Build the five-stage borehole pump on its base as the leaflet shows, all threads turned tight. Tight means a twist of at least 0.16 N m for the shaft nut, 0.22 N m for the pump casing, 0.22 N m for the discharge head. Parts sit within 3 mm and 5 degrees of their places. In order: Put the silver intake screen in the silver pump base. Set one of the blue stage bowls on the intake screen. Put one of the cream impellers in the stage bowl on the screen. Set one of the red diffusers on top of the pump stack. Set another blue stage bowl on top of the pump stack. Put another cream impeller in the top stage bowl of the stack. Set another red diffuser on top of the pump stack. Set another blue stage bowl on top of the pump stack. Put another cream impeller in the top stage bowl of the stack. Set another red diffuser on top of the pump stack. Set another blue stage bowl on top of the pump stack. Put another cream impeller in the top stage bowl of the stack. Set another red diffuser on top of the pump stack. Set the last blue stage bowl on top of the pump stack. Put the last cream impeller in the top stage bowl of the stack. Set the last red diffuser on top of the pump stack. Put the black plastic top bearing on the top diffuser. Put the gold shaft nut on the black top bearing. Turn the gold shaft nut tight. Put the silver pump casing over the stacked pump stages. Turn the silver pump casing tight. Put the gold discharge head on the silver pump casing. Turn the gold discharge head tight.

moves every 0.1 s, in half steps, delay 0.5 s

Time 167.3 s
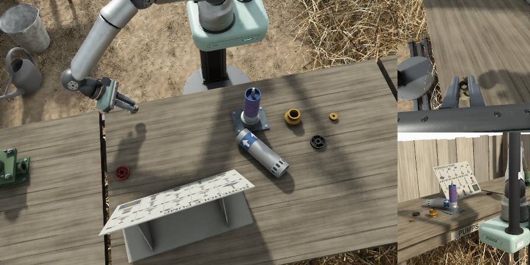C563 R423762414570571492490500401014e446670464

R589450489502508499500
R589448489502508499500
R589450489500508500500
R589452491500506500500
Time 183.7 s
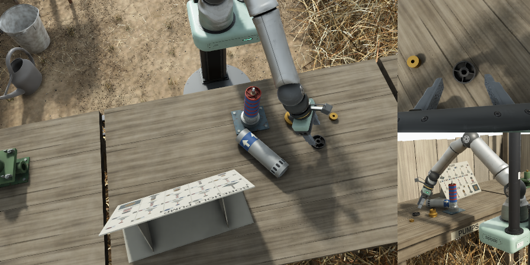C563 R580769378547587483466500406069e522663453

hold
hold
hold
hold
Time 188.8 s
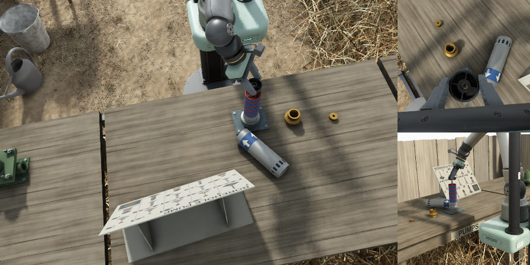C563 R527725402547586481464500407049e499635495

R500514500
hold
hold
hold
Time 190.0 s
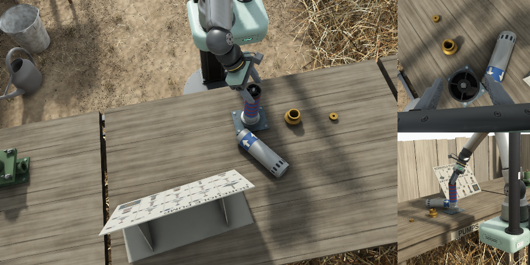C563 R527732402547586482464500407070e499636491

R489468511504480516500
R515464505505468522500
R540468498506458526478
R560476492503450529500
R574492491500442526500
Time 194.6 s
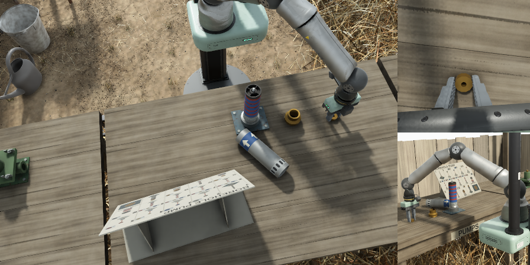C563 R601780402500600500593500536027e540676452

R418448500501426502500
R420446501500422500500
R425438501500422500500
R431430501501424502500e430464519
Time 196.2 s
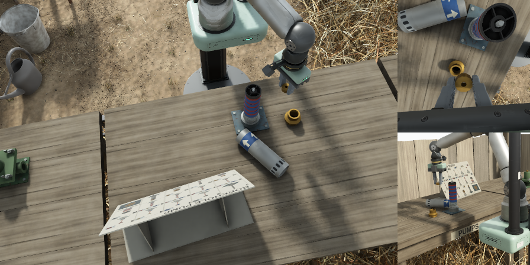C563 R546728402501600500435500576027e490645472

R487504499500490500500
hold
hold
hold
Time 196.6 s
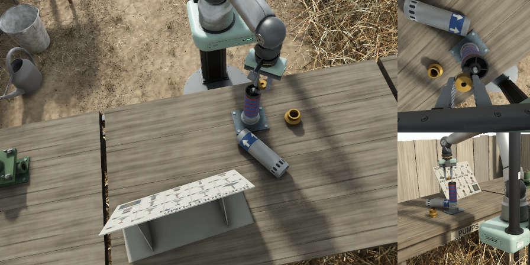C563 R528724403500600500407500536027e480644478

hold
hold
R500506500
R500510500
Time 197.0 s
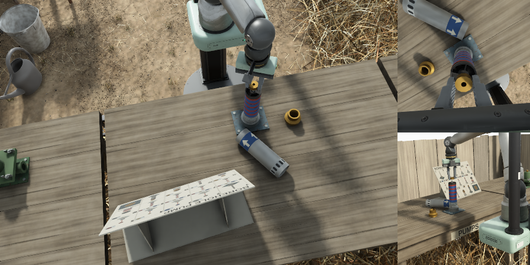C563 R525725403500600500404500530027e479644478

R500512500
R500514500
R500514500
R499512498
hold
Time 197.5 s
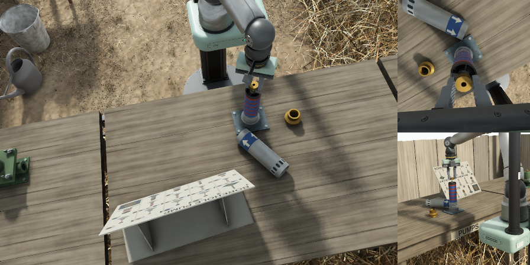C563 R525726403500600500405500530027e479644478

hold
R500502500500544500500
R500502500500588500500
R500502500500602500500
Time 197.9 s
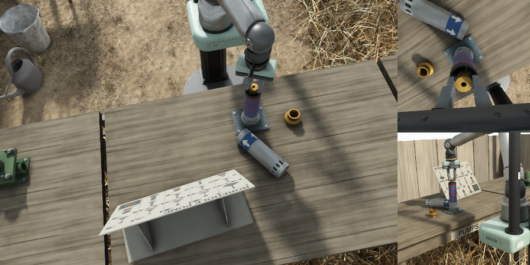C563 R525729403500600500404500530027e479645476

R500502500500604500500
R499502498500606500500
R499502498500606500500
R499502498500604500500
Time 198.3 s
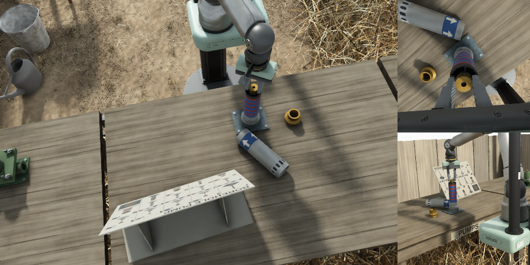C563 R525729403500600500419500558027e482643478

R499502498500604500500
R499502498501604502500
R499502498501604502500
R499502498500604500500e510498504
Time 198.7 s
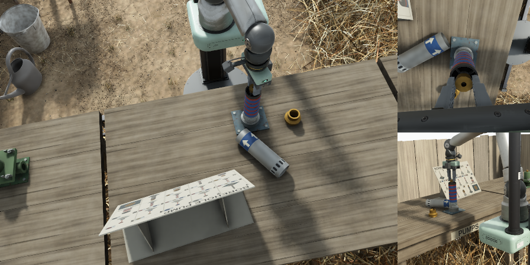C563 R525729403500600500485500599027e488641480

R499502498498604501500
R499502498500604500500
R499502498500604500500
R499502498500606500500
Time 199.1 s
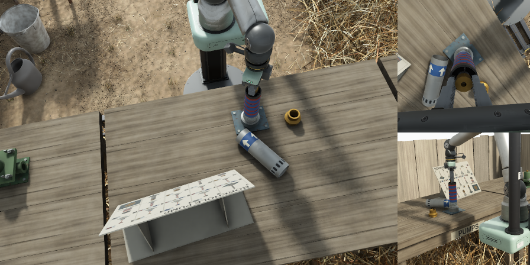C563 R525729403500600500559500581027e493640482

R499502498500606500500
R499502498498604501500
R499502498498604501500
R499502498500604500500
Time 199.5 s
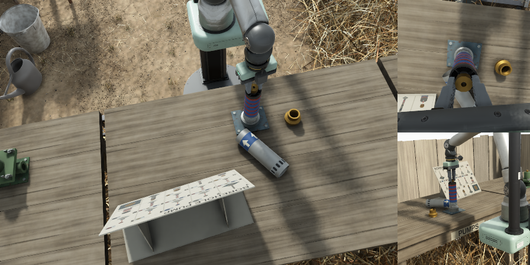C563 R525729403500600500599500515027e496640483

R499502498500604500500
R499502498500604500500
R499502498500604500500
R499502498500604500500
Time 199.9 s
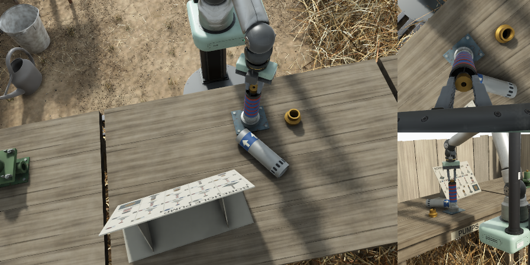C563 R525729403500600500580500440027e499639484

R499502498500604500500e504500500
R499502498500606500500
R499502498500598500500
R499502498500560500500
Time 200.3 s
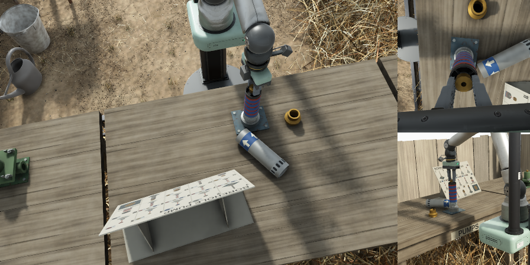C563 R525729403500600500513500401027e502639484

hold
R499502498500504500500
hold
hold
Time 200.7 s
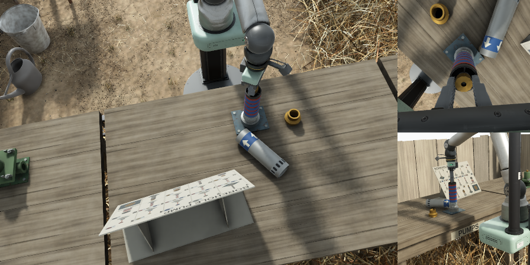C563 R525729403500600500440500420027e503639485

R500500500500500500500
hold
hold
hold
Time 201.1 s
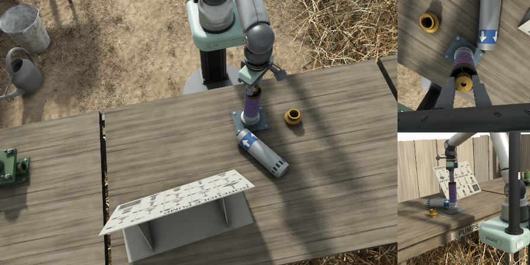C563 R525729403500600500433500426027e504639485

R500500500500500500513
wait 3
R500500500500496500500
R500500500500462500500
R499502498500420500500
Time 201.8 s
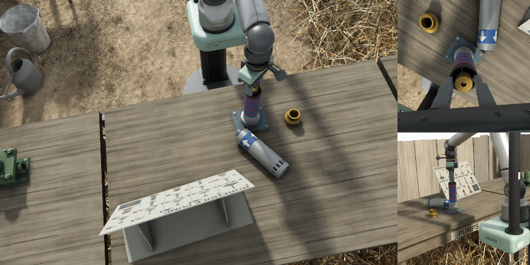C563 R525729403500600500432500426040e504639485

R499502498500398500500
R500500500500394500500
R501500502500394500500
R500500500500394500500
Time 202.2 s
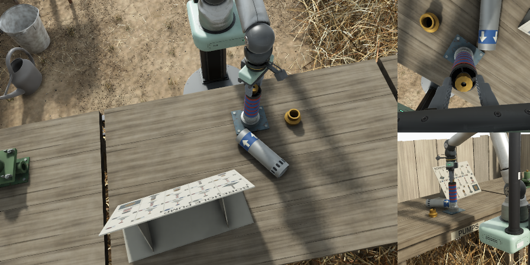C563 R525729403500600500442500419040e503639485

R500500500500394500500
R500500500500394500500
R500500500500394500500
R500500500500394500500
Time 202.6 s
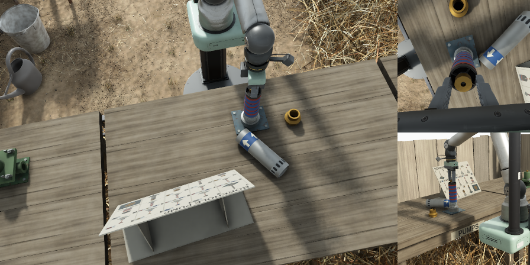C563 R525729403500600500516500401040e501639484

R500500500500394500500e481502495
R500500500500392500500
R497500499500394500500
R500498500500394500500
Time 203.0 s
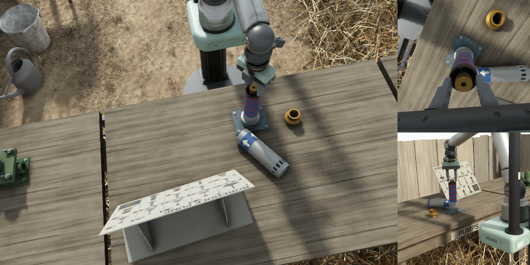C563 R525729403500600500582500443040e499639484

R500498500500394500500
R500500500500394500500
R500500500500394500500
R500500500500394500500
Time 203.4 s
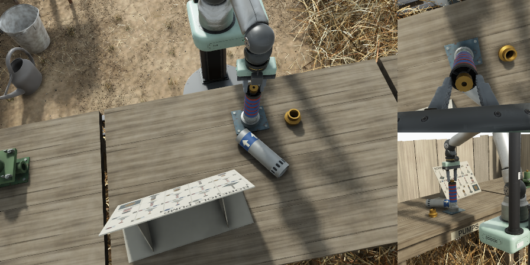C563 R525729403500600500598500520040e496640483

R500500500500394500500e477504492
R500500500500396500500
R500500500500394500500
R500500500500394500500
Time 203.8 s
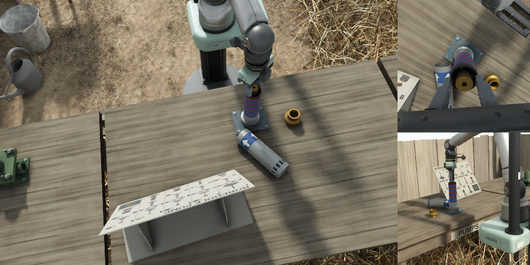C563 R525729403500600500553500585040e493640482

R500500500500394500500
R500500500498394501500
R500500500500394500500e469512489
R500500500500398500500
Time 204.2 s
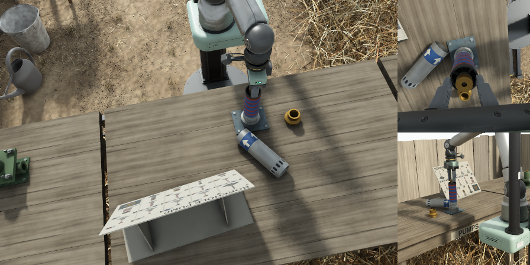C563 R525729403500600500476500597040e488641480

R500500500500430500500
R501498502500472500500
R500500500
hold
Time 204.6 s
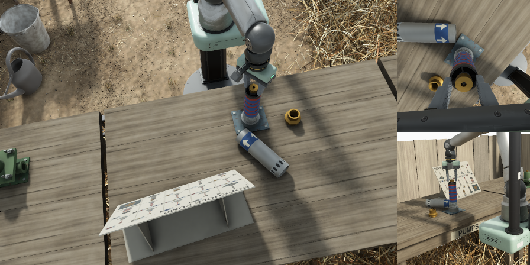C563 R525729403500600500413500550040e483643478

hold
hold
R500500500500500500472
hold
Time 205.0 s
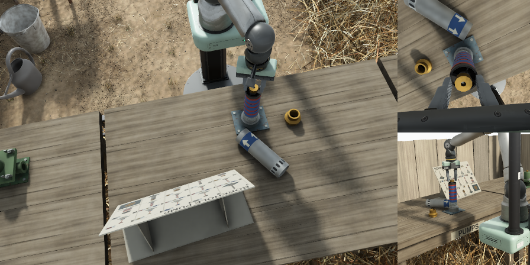C563 R525729403500600500402500521040e480644477

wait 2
R500500500500516500500
R500500500500558500500
R500500500500592500500
R500500500500604500500
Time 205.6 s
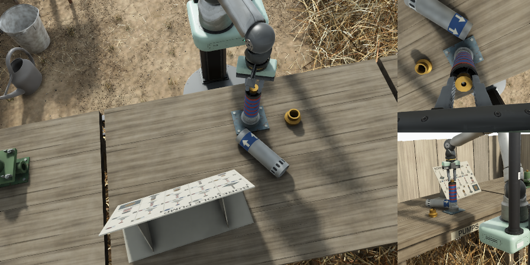C563 R525729403500600500402500521027e480644477

R500500500500606500500
R500500500500606500500
R500500500500606500500
R500500500500608500500
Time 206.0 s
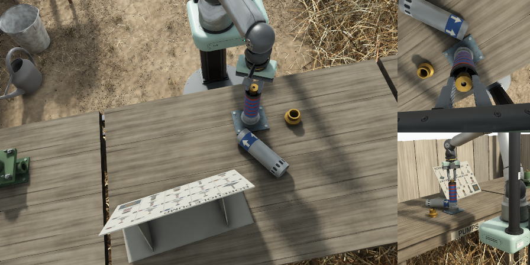C563 R525729403500600500412500548027e484643478

R500500500500606500500
R499500498500606500500
R499500498500606500500e510498504
R499500498498606501500
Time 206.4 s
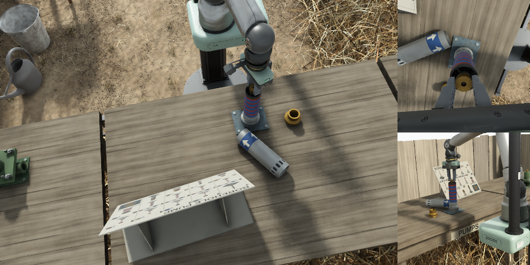C563 R525729403500600500473500596027e489641481

R499500498500606500500
R499500498500606500500
R499500498498606501500
R499500498500606500500
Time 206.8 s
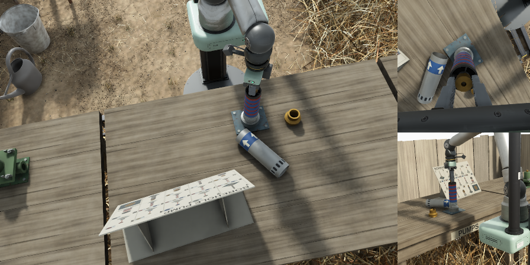C563 R525729403500600500551500586027e493640482

R499500498500606500500
R499500498498606501500
R499500498498606501500
R499500498500606500500
